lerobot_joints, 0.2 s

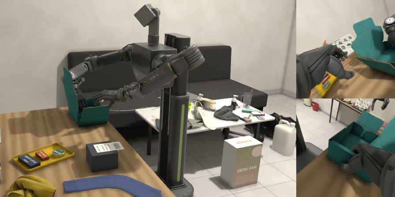R joints 66 42 -80 92 111 -71 -47, 436 -104 804, -31 -2 -95, -7 100 0, 6, tips 12 31 104, 18 49 105, 4 49 106, -11 52 102, -23 49 91. L joints -1 113 -26 123 49 20 59, 452 288 953, 30 -51 -81, -79 35 -51, 45, tips 13 -10 104, 18 -68 105, 3 -69 106, -10 -69 102, -23 -70 92. Torso joints 641. Base. Camera 923 1803 1499, -41 -86 -31, -91 42 3
{"right_j1.pos": 66.1, "right_j2.pos": 42.3, "right_j3.pos": -79.7, "right_j4.pos": 91.9, "right_j5.pos": 111.5, "right_j6.pos": -71.3, "right_j7.pos": -47.5, "right_grip.pos": 7, "right_thumb_x.pos": 12.3, "right_thumb_y.pos": 30.6, "right_thumb_z.pos": 103.6, "right_index_x.pos": 17.8, "right_index_y.pos": 49.0, "right_index_z.pos": 105.2, "right_middle_x.pos": 3.8, "right_middle_y.pos": 48.7, "right_middle_z.pos": 105.5, "right_ring_x.pos": -10.6, "right_ring_y.pos": 51.8, "right_ring_z.pos": 101.9, "right_little_x.pos": -23.1, "right_little_y.pos": 48.8, "right_little_z.pos": 91.5, "left_j1.pos": -1.1, "left_j2.pos": 112.5, "left_j3.pos": -26.1, "left_j4.pos": 122.6, "left_j5.pos": 49.1, "left_j6.pos": 19.7, "left_j7.pos": 58.5, "left_grip.pos": 56, "left_thumb_x.pos": 12.7, "left_thumb_y.pos": -10.4, "left_thumb_z.pos": 104.3, "left_index_x.pos": 17.8, "left_index_y.pos": -67.9, "left_index_z.pos": 105.4, "left_middle_x.pos": 3.2, "left_middle_y.pos": -68.5, "left_middle_z.pos": 105.7, "left_ring_x.pos": -10.2, "left_ring_y.pos": -68.6, "left_ring_z.pos": 102.1, "left_little_x.pos": -23.1, "left_little_y.pos": -70.4, "left_little_z.pos": 91.8, "t1.pos": 640.5, "forward.pos": 0.0, "left.pos": 0.0, "turn_left.pos": 0.0}

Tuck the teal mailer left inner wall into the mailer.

{"right_j1.pos": 65.8, "right_j2.pos": 42.1, "right_j3.pos": -79.9, "right_j4.pos": 91.3, "right_j5.pos": 111.8, "right_j6.pos": -71.7, "right_j7.pos": -47.7, "right_grip.pos": 0, "right_thumb_x.pos": 10.6, "right_thumb_y.pos": 36.9, "right_thumb_z.pos": 101.3, "right_index_x.pos": 17.5, "right_index_y.pos": 44.3, "right_index_z.pos": 103.5, "right_middle_x.pos": 4.0, "right_middle_y.pos": 45.9, "right_middle_z.pos": 104.6, "right_ring_x.pos": -10.6, "right_ring_y.pos": 51.8, "right_ring_z.pos": 101.9, "right_little_x.pos": -22.9, "right_little_y.pos": 49.0, "right_little_z.pos": 91.5, "left_j1.pos": -10.6, "left_j2.pos": 108.7, "left_j3.pos": -22.4, "left_j4.pos": 115.8, "left_j5.pos": 38.5, "left_j6.pos": 31.7, "left_j7.pos": 54.2, "left_grip.pos": 56, "left_thumb_x.pos": 12.8, "left_thumb_y.pos": -11.0, "left_thumb_z.pos": 104.4, "left_index_x.pos": 17.8, "left_index_y.pos": -68.1, "left_index_z.pos": 105.4, "left_middle_x.pos": 3.2, "left_middle_y.pos": -68.7, "left_middle_z.pos": 105.7, "left_ring_x.pos": -10.2, "left_ring_y.pos": -68.8, "left_ring_z.pos": 102.2, "left_little_x.pos": -23.1, "left_little_y.pos": -71.0, "left_little_z.pos": 91.8, "t1.pos": 639.9, "forward.pos": 0.0, "left.pos": 0.0, "turn_left.pos": 0.0}
